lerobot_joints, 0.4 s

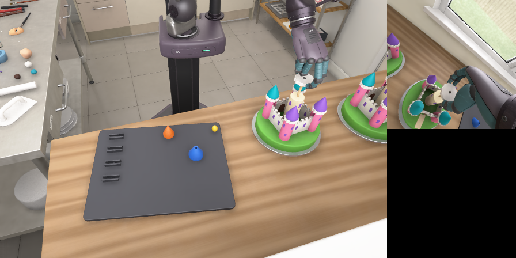R joints -44 26 -17 79 -5 40 23, 584 305 220, 1 3 -100, 98 21 2, 45, tips 15 14 125, 24 72 126, 6 74 125, -10 42 56, -22 42 51. Torso joints 657. Camera 1131 -51 678, -65 5 -76, 9 100 -1
{"j1.pos": -44.1, "j2.pos": 25.7, "j3.pos": -16.9, "j4.pos": 79.1, "j5.pos": -5.2, "j6.pos": 39.6, "j7.pos": 22.7, "grip.pos": 46, "thumb_x.pos": 14.6, "thumb_y.pos": 13.5, "thumb_z.pos": 124.5, "index_x.pos": 24.2, "index_y.pos": 72.4, "index_z.pos": 125.6, "middle_x.pos": 6.0, "middle_y.pos": 73.8, "middle_z.pos": 124.9, "ring_x.pos": -10.4, "ring_y.pos": 42.5, "ring_z.pos": 55.6, "little_x.pos": -22.0, "little_y.pos": 42.1, "little_z.pos": 50.9, "t1.pos": 657.3}

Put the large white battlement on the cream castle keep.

{"j1.pos": -44.0, "j2.pos": 25.8, "j3.pos": -16.9, "j4.pos": 79.9, "j5.pos": -5.2, "j6.pos": 38.6, "j7.pos": 22.9, "grip.pos": 31, "thumb_x.pos": 15.4, "thumb_y.pos": 25.4, "thumb_z.pos": 122.7, "index_x.pos": 23.1, "index_y.pos": 64.8, "index_z.pos": 124.3, "middle_x.pos": 6.0, "middle_y.pos": 69.0, "middle_z.pos": 123.9, "ring_x.pos": -10.6, "ring_y.pos": 42.8, "ring_z.pos": 55.3, "little_x.pos": -21.6, "little_y.pos": 42.1, "little_z.pos": 50.9, "t1.pos": 657.3}
